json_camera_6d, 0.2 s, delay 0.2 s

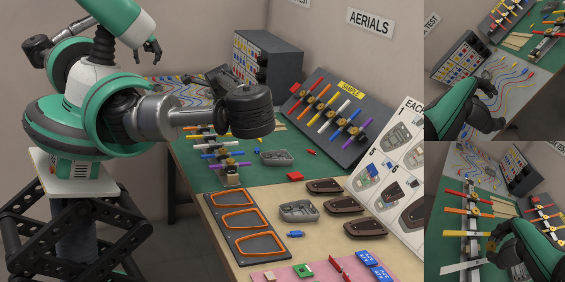R 30 -42 1442, -3 91 42, 30 -39 87, 17, tips 15 30 124, 24 62 125, 7 61 125, -10 43 56, -22 42 51. L -254 -313 1823, -4 90 43, -100 -1 -7, 50, tips 15 -14 125, 24 -79 125, 7 -80 125, -10 -40 66, -21 -39 59. Base. Camera 670, 4 -91 -42
{"right": {"position": [0.030, -0.042, 1.442], "rotation": [-0.954, -0.156, 0.257, 0.299, -0.393, 0.870], "gripper": 0.017, "thumb": [0.015, 0.030, 0.124], "index": [0.024, 0.062, 0.125], "middle": [0.007, 0.061, 0.125], "ring": [-0.010, 0.043, 0.056], "little": [-0.022, 0.042, 0.051]}, "left": {"position": [-0.254, -0.313, 1.823], "rotation": [0.053, 0.431, -0.901, -0.998, -0.014, -0.065], "gripper": 0.050, "thumb": [0.015, -0.014, 0.125], "index": [0.024, -0.079, 0.125], "middle": [0.007, -0.080, 0.125], "ring": [-0.010, -0.040, 0.066], "little": [-0.021, -0.039, 0.059]}, "base": [0.000, 0.000, 0.000]}

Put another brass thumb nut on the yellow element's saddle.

{"right": {"position": [-0.005, -0.051, 1.477], "rotation": [-0.974, -0.121, 0.190, 0.224, -0.410, 0.884], "gripper": 0.002, "thumb": [0.016, 0.050, 0.118], "index": [0.022, 0.051, 0.121], "middle": [0.006, 0.052, 0.121], "ring": [-0.011, 0.042, 0.056], "little": [-0.021, 0.041, 0.052]}, "left": {"position": [-0.255, -0.313, 1.823], "rotation": [0.053, 0.429, -0.902, -0.998, -0.012, -0.065], "gripper": 0.050, "thumb": [0.015, -0.014, 0.125], "index": [0.024, -0.079, 0.125], "middle": [0.007, -0.080, 0.125], "ring": [-0.010, -0.040, 0.066], "little": [-0.021, -0.039, 0.060]}, "base": [0.000, 0.000, 0.000]}
